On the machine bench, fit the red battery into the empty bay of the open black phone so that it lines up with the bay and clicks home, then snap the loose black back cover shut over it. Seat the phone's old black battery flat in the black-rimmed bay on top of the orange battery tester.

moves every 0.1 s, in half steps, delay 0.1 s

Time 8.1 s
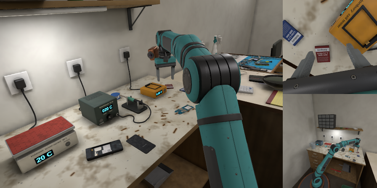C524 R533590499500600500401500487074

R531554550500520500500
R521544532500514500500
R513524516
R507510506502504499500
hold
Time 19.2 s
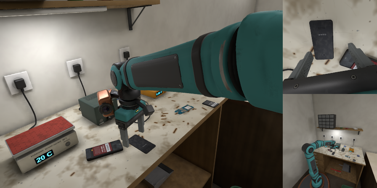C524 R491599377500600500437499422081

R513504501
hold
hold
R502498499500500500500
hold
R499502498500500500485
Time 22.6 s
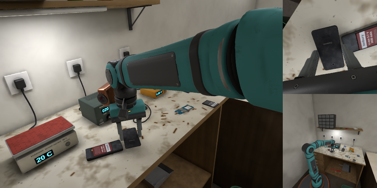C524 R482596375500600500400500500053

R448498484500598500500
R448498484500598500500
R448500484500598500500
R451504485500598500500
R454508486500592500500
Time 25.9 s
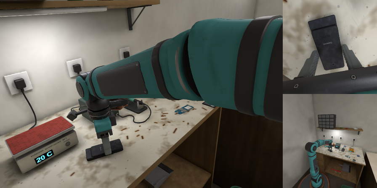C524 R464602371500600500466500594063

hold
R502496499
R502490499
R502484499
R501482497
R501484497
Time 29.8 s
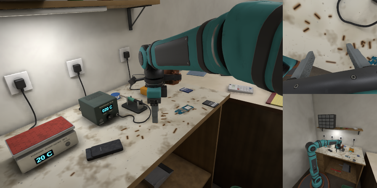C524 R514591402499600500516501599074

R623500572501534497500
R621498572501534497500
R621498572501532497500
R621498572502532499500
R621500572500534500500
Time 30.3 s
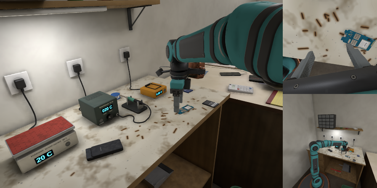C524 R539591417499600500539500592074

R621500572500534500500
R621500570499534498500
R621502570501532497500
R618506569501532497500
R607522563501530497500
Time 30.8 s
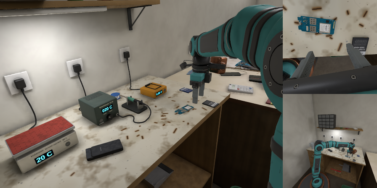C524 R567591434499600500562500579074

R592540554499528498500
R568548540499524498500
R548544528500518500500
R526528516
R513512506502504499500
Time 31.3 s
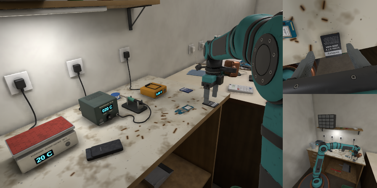C524 R579600442499600500572501569074

hold
R499498498
hold
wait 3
R495498498
hold
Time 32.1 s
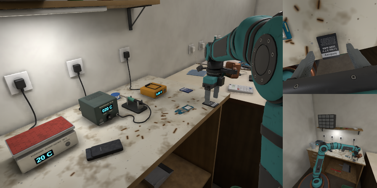C524 R579600442500600500572500569074

hold
hold
hold
R499504498500502500485
R499512498
R499520498
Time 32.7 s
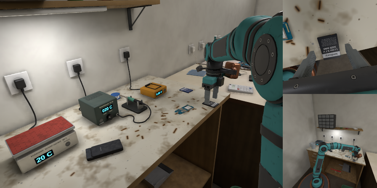C524 R578602442500600500573500568059

R499524498
hold
R499508498
hold
hold
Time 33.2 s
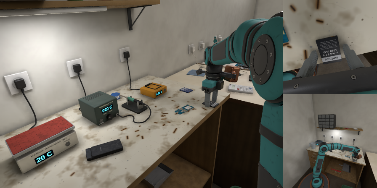C524 R578605442500600500573500568059

hold
R497496499500500500483
hold
hold
R499498498
hold
R499498498500500500495
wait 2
R499480498
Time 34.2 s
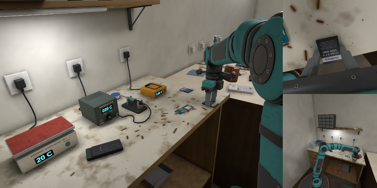C524 R578605442500600500573500568045

R496460500
R478438511
R456424526
R430420545500498500500
R409424558
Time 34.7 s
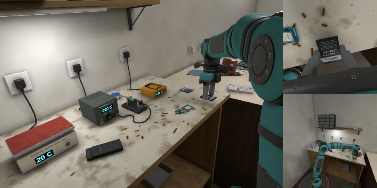C524 R573593445500600500573500568045

R395442566500496500500
R386464571
R381482575501496502500
R378492577
R378496577501496502500
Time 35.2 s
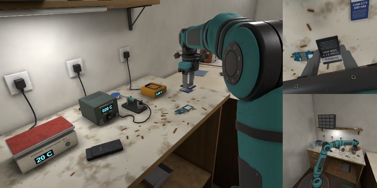C524 R547586462500600500571500570045

R378498577
R380498576
R381498575500498500500
R388500570501496502500
R398506564
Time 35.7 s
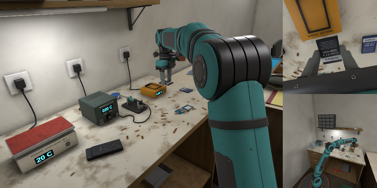C524 R524586477500600500570500572045

R419512551
R441516536
R468512521
hold
hold
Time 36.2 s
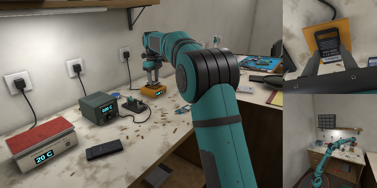C524 R512589485500600500569500572045

hold
R501498497
hold
hold
R503498497
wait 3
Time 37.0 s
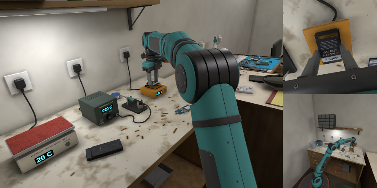C524 R512589485499600500569500572045

R502496499
hold
R502498499
R500506500
R498514501
R498518501
R500516500
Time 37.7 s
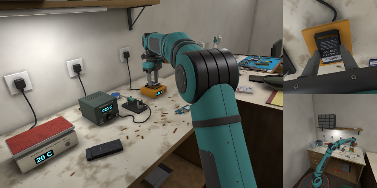C524 R512591485499600500569500572045

R501512497
R501510497
R501506497
hold
hold
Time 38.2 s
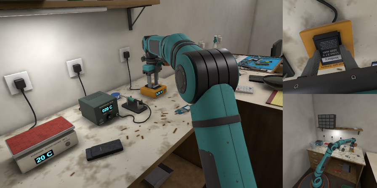C524 R512593485500600500569500572045

hold
hold
R502496499500500500511
hold
hold
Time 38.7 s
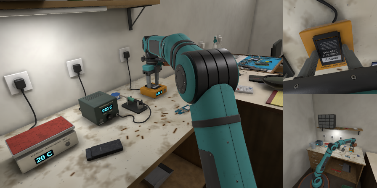C524 R512593485500600500569500572056

hold
R501494497
R501478497
R502456495502500499534
R503430481
R507414463
R509416447
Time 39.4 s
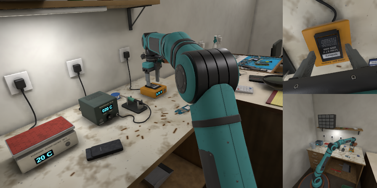C524 R512586484500600500569500572089

R511432440
R508460456
R505480474
hold
hold
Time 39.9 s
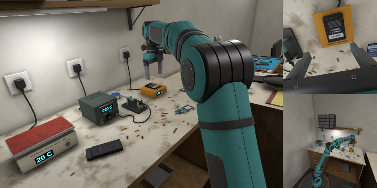C524 R513576475500600501569500572090

hold
hold
hold
R502496499
hold
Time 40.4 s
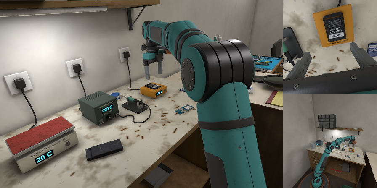C524 R513576475500600501569500572090

hold
R501496497
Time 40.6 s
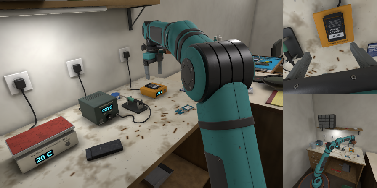C524 R513576475500600500569500572090

done
